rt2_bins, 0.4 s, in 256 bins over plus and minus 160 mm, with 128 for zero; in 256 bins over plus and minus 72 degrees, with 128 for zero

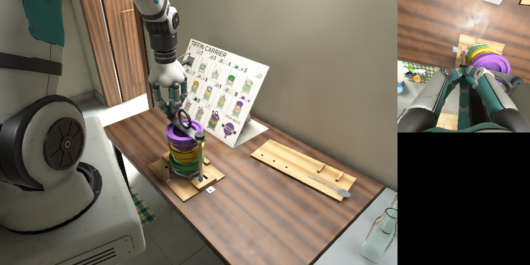R 376 333 960, 1 0 -100, -50 -86 0, 8, tips 0 -12 148, 11 -4 147, 7 9 147, -7 10 147, -11 -4 147. Base. Camera 132 -368 1384, 35 74 -57, 89 -45 -3

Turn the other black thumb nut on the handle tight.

0 128 128 132 128 128 139 248 128 128 128 128 128 128 128 128 128 128 128 128 128 128 128 128 128 128
